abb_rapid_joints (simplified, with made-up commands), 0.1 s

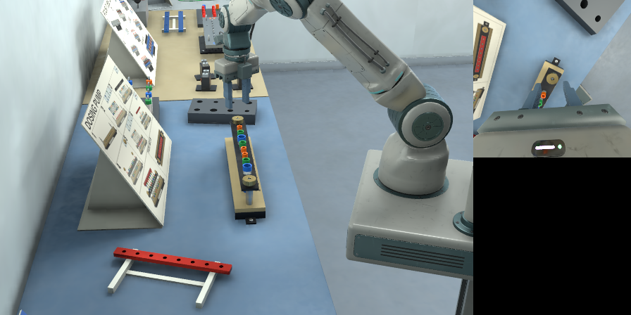R joints -19 42 -60 103 42 60 161, 524 -194 148, 0 -1 -100, -60 -80 1, 44. Torso joints 500. Base. Camera 64 1327 844, 26 -84 -48, -96 -29 -1
MoveAbsJ [-19.5,42.2,-59.9,102.6,41.6,60.0,161.2], v10, fine, tool0;
g_MoveTo 44.2;
Set_torso [500.3];
Set_base [0.0,0.0,0.0];

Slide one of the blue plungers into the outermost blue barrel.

MoveAbsJ [-19.5,42.2,-59.9,102.7,41.6,60.0,161.1], v10, fine, tool0;
Set_base [-1.3,0.0,-0.2];
